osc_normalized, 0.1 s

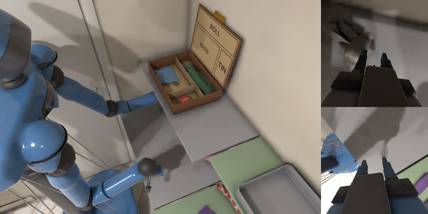R 405 -180 102, 21 24 -95, 92 -39 11, 45. L 704 200 56, 47 0 -88, 0 -100 0, 42. Base. Camera 303 -669 1196, 20 63 -75, 93 -36 -5

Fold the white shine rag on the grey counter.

[0.000, 0.000, 0.000, 0.000, 0.000, 0.000, 0.05, 0.015, -0.012, -0.012, 0.013, 0.015, -0.013, 0.19, 0.000, 0.000, 0.000]
